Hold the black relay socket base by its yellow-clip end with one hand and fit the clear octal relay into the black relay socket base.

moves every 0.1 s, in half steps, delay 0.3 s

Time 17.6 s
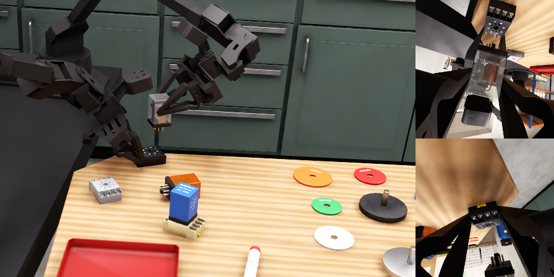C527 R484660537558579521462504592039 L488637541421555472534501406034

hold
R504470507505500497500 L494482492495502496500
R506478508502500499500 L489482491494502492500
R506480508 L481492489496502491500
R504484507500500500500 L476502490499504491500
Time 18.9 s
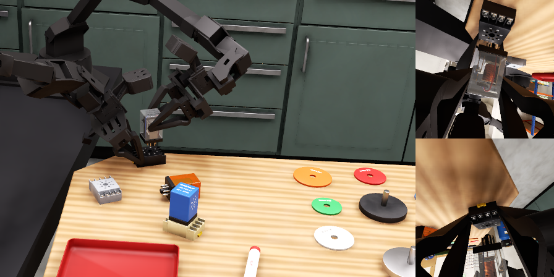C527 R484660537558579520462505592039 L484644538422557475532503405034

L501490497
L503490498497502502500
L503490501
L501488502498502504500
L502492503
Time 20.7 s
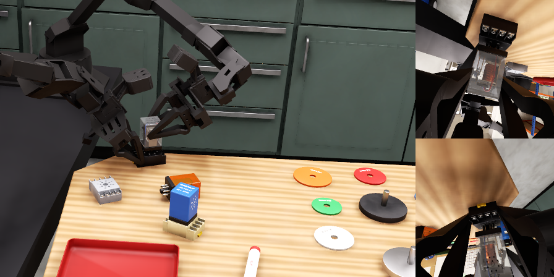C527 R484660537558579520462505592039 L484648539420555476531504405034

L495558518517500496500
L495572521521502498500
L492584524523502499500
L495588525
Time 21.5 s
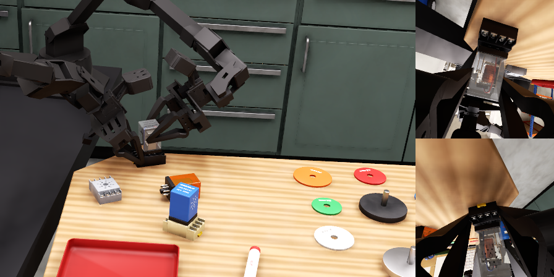C527 R484660537558579520462505592039 L483651539421556476532504405034

R499516491 L496582522
R503476508505500497500 L502480496496500498500
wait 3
R504476507
R502486503502500499500 L504474495495500496500
R499506496497500502500 L504456492491500494500
R499520491495500503500 L505446489488500493500
R499522491493500504500
hold
hold
L506480498492500503500
L506512506497502509500
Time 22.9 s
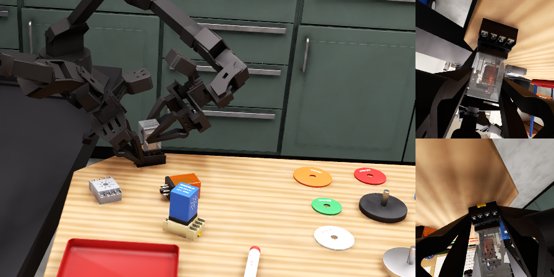C527 R484660537558579520462505592039 L483651539421556476532504405034

L507534510501502512500
L503552512508502509500
L500570514514502503500
L496584519519502499500
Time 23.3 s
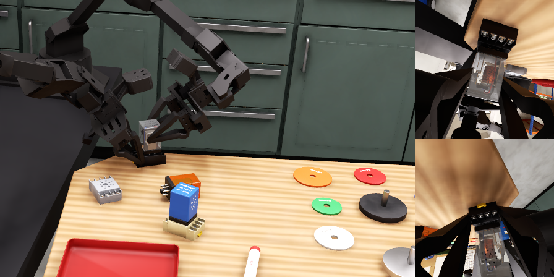C527 R484660537558579519462505592039 L483651539419553475532504405034

L496586519519502499500
L497584521
hold
hold
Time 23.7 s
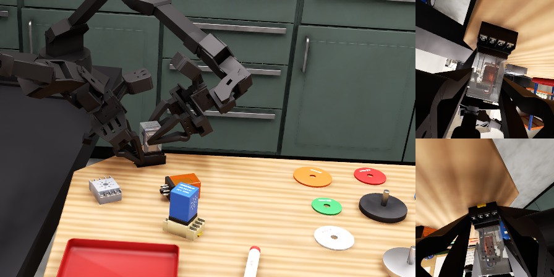C527 R484660537558579519462505592039 L484651539417550475532504405034

L498580518
L499572517
L501558512513502498500
L501542509511502498500
L499526503506500498500
L497506499501500497500
L500478493494500494500
L502452489487502492500
L501446487
hold
L503444486
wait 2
R501506497498500501500 L503452491488500493500
R502494503500500500511 L504458492491500494518
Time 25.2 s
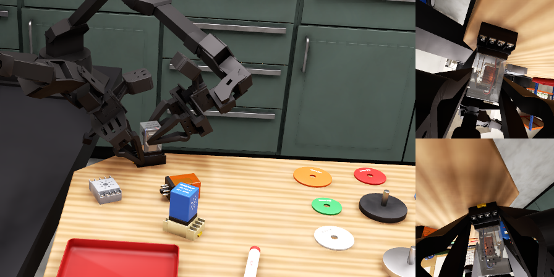C527 R484660537558579519462505592039 L484651539418551475531504405034

R503490505
R503484505502500499500 L504460492
hold
hold
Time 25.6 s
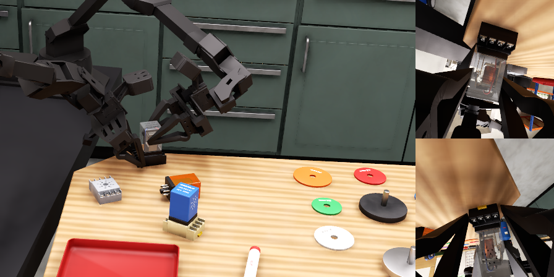C527 R484661537558580519462506592050 L484651539418551475531504405034

hold
R502480506503500498504 L504458492491500494505
R498458508506500498500 L510450493
R491432508509498496506 L513438498
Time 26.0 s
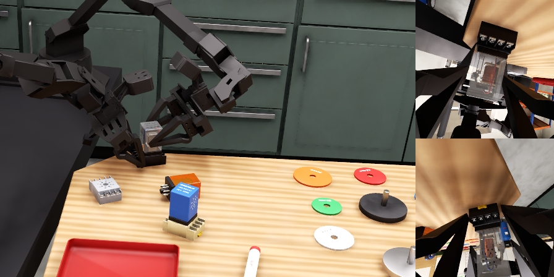C527 R484661537558580518462506592050 L484651539418551475531504405052

R480402506 L515422504
R466372503511498495504 L512406514493500493504
R453356495 L496394527
R447356490508498497504 L475392541493498493503
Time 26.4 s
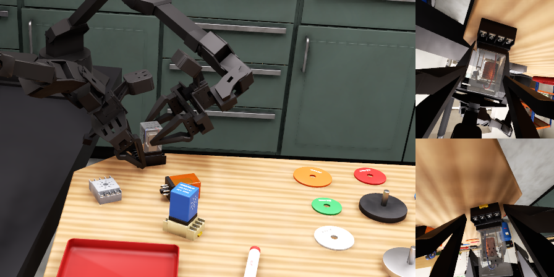C527 R484660537557580518463506593058 L484650539418551475531504405057

R453366491508498497500 L450400558
R462380494511500498500 L437410568
R477408498 L439426563
R489428502 L448438552
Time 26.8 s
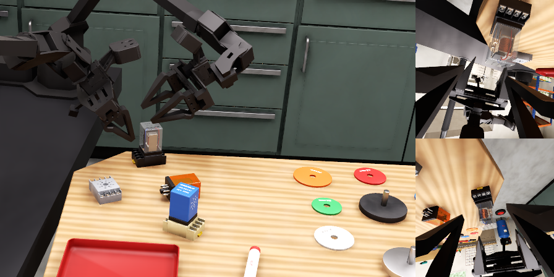C527 R477644535558579519462505592066 L482639543418551475531503405064

L466456532495500496500
L482468517
hold
hold
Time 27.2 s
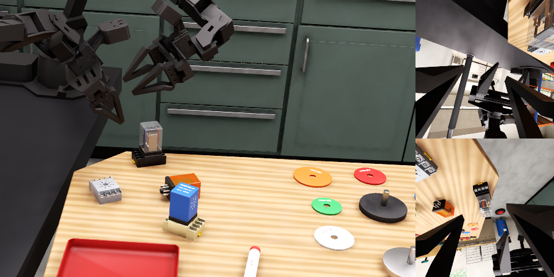C527 R473637534558579519462505592066 L473630553418551474531503405064

hold
hold
hold
hold
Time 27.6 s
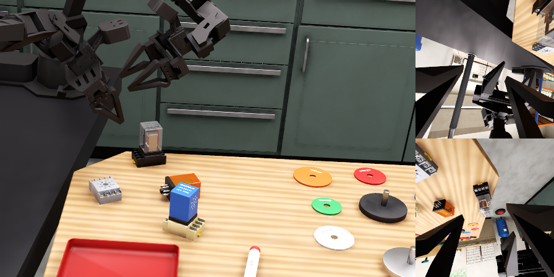C527 R473637534558579519462505593066 L472630554418551475531503405064

hold
hold
hold
hold
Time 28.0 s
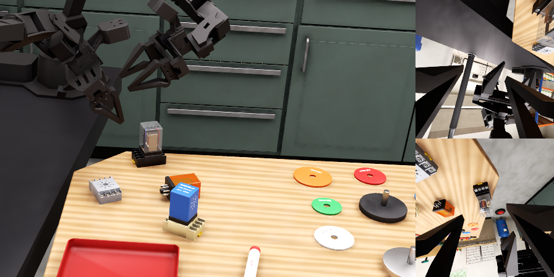C527 R473636534558579519462505593066 L472630554418551475531503405064

hold
hold
hold
hold
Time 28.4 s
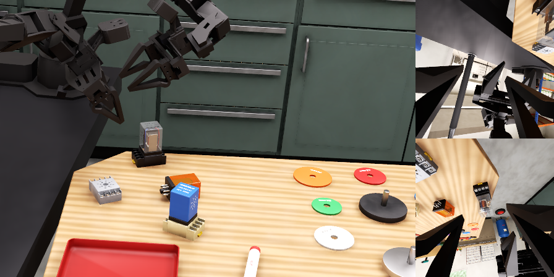C527 R473636534558579519462505593066 L472630554418551475531503405064

done
